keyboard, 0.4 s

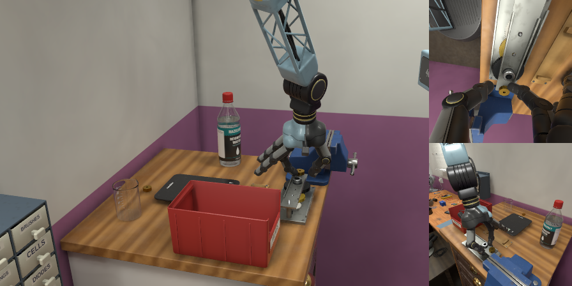R 226 561 1197, 5 96 27, -98 0 19, 28, tips 0 -26 176, 30 124 157, 0 25 178, -30 122 159. Camera 643, -2 36 93, 100 5 0

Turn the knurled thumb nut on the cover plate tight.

> d6 f4 w27 z2 thumb 0 -2 0
